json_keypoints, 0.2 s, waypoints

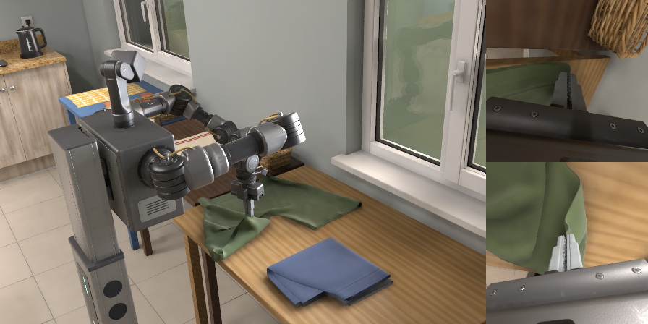R 425 -72 848, 0 0 -100, 42 -91 0, 3. L 697 229 806, 67 1 -74, 74 0 67, 3. Base. Camera -435 -1486 1836, 47 77 -43, 83 -55 -8
{"right": {"points": [425.2, -72.3, 968.3, 420.7, -61.7, 848.3, 430.3, -82.4, 848.3]}, "left": {"points": [616.1, 227.9, 895.2, 705.4, 228.5, 814.2, 688.3, 228.6, 798.7]}, "base": [0.0, 0.0, 0.000]}

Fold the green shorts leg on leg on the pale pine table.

{"right": {"points": [435.3, -96.8, 965.6, 430.3, -85.8, 845.6, 440.6, -108.0, 845.7]}, "left": {"points": [616.0, 227.7, 895.4, 704.2, 228.3, 813.5, 689.5, 228.4, 800.0]}, "base": [0.1, 0.0, 0.000]}
